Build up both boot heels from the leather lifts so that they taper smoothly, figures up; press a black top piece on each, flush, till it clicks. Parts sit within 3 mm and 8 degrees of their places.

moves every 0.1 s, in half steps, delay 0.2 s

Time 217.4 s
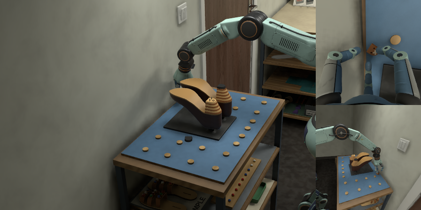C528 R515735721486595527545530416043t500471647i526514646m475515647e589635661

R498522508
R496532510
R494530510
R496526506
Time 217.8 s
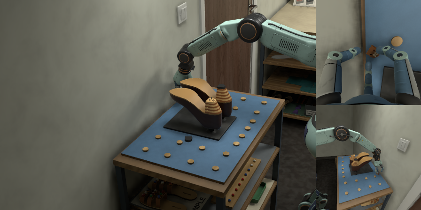C528 R515738722486595527545530416043t500471647i526514646m475515647e588637661

R498516504
hold
hold
Rt500507500i495497500m505497500
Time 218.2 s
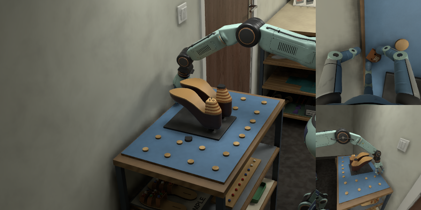C528 R514743723486595527545530416043t500471647i526514646m475515647e587643663

Rt500512500i490494500m510494500
Rt500502499i498499499m503498499
Rt500505498i494497498m507496498
Rt500503499i497499499m503499499
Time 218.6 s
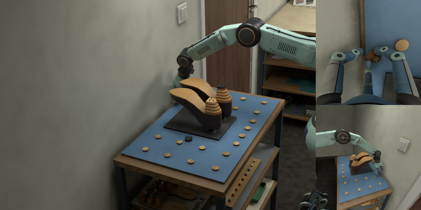C528 R514743723486595527545531416029t500479647i520511647m480511647e587643663

Rt500506499i494497498m506497498
hold
Ri494498498
hold
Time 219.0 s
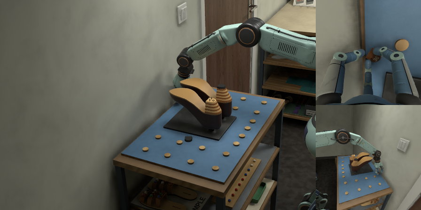C528 R514743723486595527545531416025t500483645i520510646m481510646e587643663

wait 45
R500498502502498500500
R500494502
R500492500500500500500
R500488498
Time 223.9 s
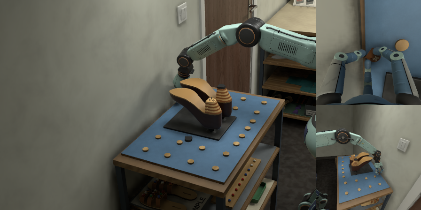C528 R514742723486595528545531416024t500484645i520509646m480509646e587642663

R500484500
R500482500
R502482500
R506486500
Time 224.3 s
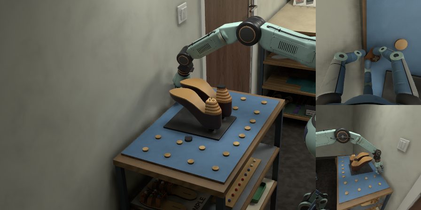C528 R514740723486595528545531416024t500484645i520509646m480509646e587641662

R514492500
R534498501
R552500503
R560498502
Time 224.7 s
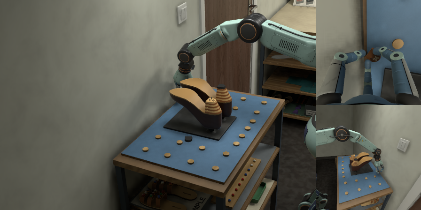C528 R516737723486595528545531416024t500484645i520509646m480509646e589637662

R558498500
R542500501
R522502499
R508508500
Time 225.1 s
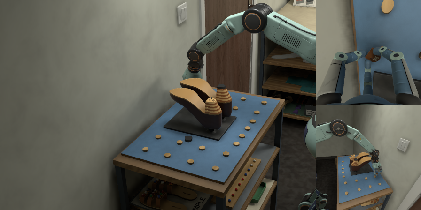C528 R528737723485595528545531416024t500484645i520509646m480509646e594627663

R502512502
R500514502
R500510500
R500508500
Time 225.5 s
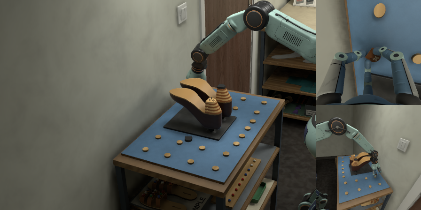C528 R531738723486595527545531416024t500484645i520509646m480509646e595626663

R500506500
Rt500497501i497500499m503500499
Rt500490501i502503500m497504500
Rt500487501i506506500m493506500
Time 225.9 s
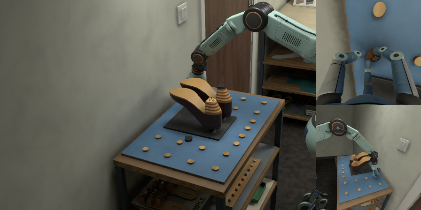C528 R531740724486595527545531416024t500484645i520509646m480509646e594628664

Rt500490501i507505501
hold
Rt500498500
hold
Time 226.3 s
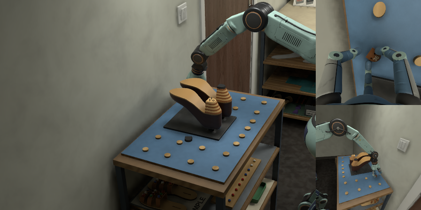C528 R531740724486595528545531416040t500472646i524514646m475514646e594628664

hold
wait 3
R500484500t500497500i502501500m498502500
R500468500498504500500
R500466500494520504500m498501500
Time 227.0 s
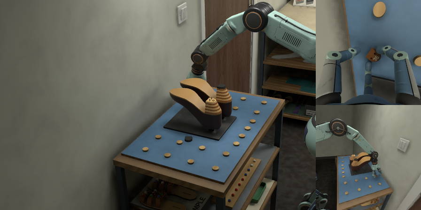C528 R531740724486595527545531416045t500470646i527515647m473515646e594628664

R500474500490538508500
R500488498484560510500
R502498498478576513500
R502500498478586513500
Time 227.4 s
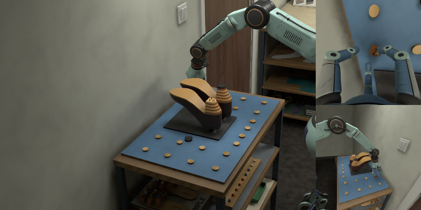C528 R531733723487596525526528408050t500467646i528516647m471516646e596625663

R502500496478590513500
R502500494480590511500
R504500494480590507500
R502500494482590505500
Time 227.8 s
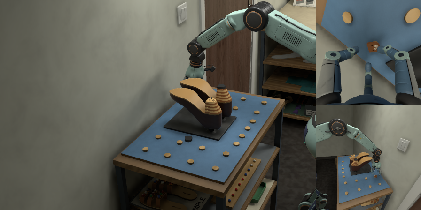C528 R531733722492598516462512408050t500467646i528516647m471516646e595627665

R502500494484592504500
R502500496484590502500
R502500498484588500500
R502502498488574498500
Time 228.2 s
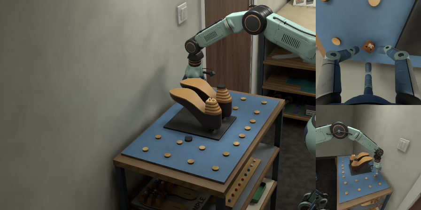C528 R532733721497600508412501452050t500467646i528516647m471516646e594631666

R500502500492558498500
R500506500496534498500
R500514500
R500510500500502500500
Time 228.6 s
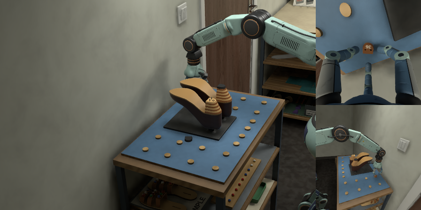C528 R532734720500600501400500500050t500467646i528516647m471516646e594636668

hold
hold
R500512502500500500500
R498524504500502500500
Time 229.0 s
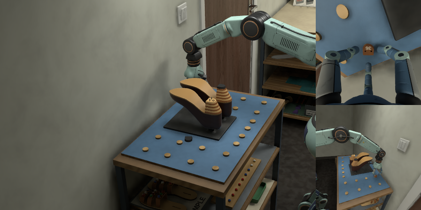C528 R532735720501600501400501503050t500467646i528516647m471516646e593638669

R498532504
R498534502
R500528500
R500516500t500506500i494497500m505497500
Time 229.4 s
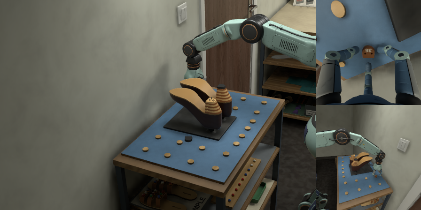C528 R532741721501600500400501504050t500467646i528516647m471516646e593641670

R500506500t500502500i497499499m502499500
Rt500505499i493496498m506496498
Rt500505500i495497500m504498500
Ri497498501
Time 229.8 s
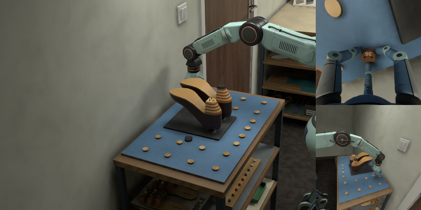C528 R532744721501600501400501504043t500470646i525514646m474515646e592644670

Rt500504501i497498501m502499501
Rt500504500m503498500
Rt500501500i497498499m502499500
R500502500t500505497i492495496m507496497
Rt500509496i488493494m511493495
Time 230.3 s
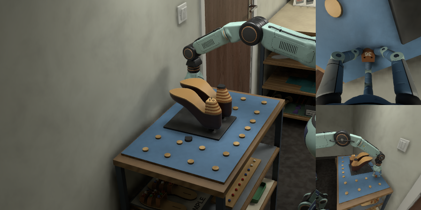C528 R532744721501600501400501504032t500476647i520512647m478512647e592644670

hold
Rt500507497i491495496m508495496
R500498500
R500486500m508496497
R500464500t500506498
R500424500
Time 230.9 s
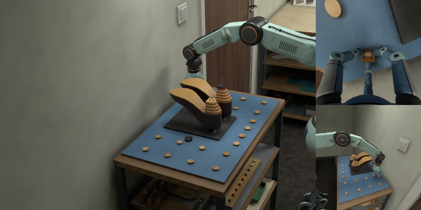C528 R532744721501600501400501504031t500476646i519511646m479512646e592644670

R500390496
R503374482498496500500
R507376464498492498500t500507497i491494496m509495496
R508380438500488498500t500508497i490493495m511494496
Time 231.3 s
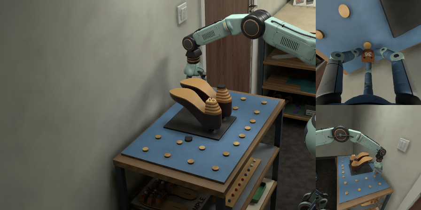C528 R532728721500600501400500504031t500476646i519511646m479512646e594634668

R512392416500484498500t500509497i488493495m512494495
R513398402498480498500t500510496i487492494m512493495
R513408400498480498500i487493494
R515426390498478498500
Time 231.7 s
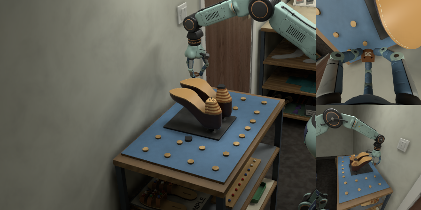C528 R534703708501600501400501495030t500476646i519511646m479512646e600613658

R516444375496474498500
R518470369496472496500
R518492367498472496500
R516506367498472498500
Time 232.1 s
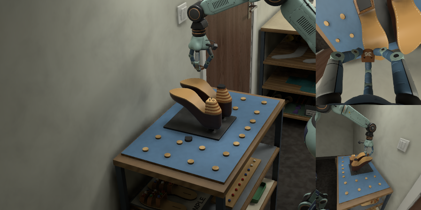C528 R538686684501600500402501478030t500476646i519511646m479512646e608596643

R516514367496472498500
R517544385496476498500
R513572408496482498500
R507568448
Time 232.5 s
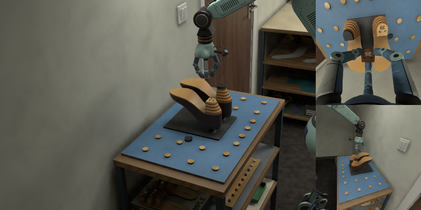C528 R542687653503600499410502456030t500476646i519511646m479512646e615587629

R501548482498496500500
R500526496t500508497i490494495m510494496
R500510500t500506498i492495497m507496497
hold
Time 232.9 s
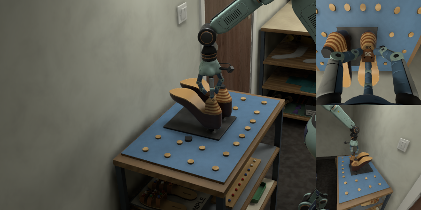C528 R544699643504600499413503451030t500476646i519511646m479512646e612588627

hold
hold
R500502500
R500506498500502502500
R502510498
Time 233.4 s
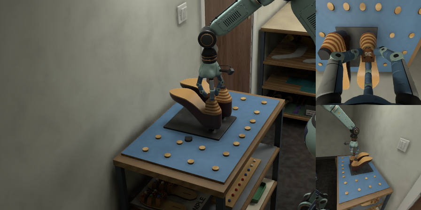C528 R544701643504600498413502450031t500476646i520511646m479512646e612589627

R500510500
R500508502
R500506500
R500504500
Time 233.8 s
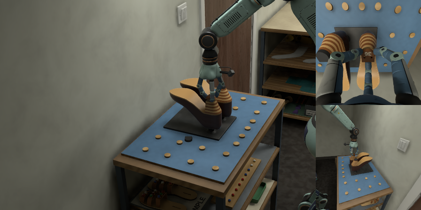C528 R544702643503600498413501451031t500476646i520511646m479512646e611589627

R500504500
hold
R500502500
R500504500
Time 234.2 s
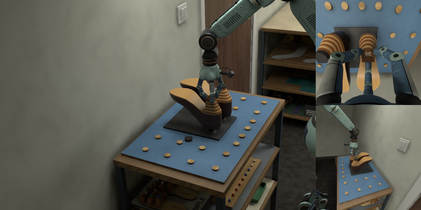C528 R544703643503600498413501451031t500476646i520511646m479512646e611589628

R500508500
R500508500
hold
hold
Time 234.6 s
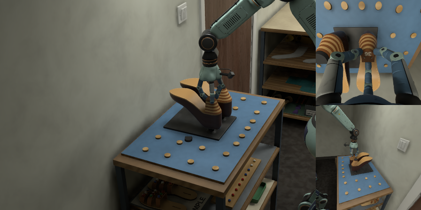C528 R544705643503600498413501451031t500476646i519511646m479512646e610590628

Rt500505498i494496497m505497498
Rt500502499i498499499m502499499
Rt500499500i501501500m499500500
Rt500497500i503502500m497501500
Rt500497500m498501500
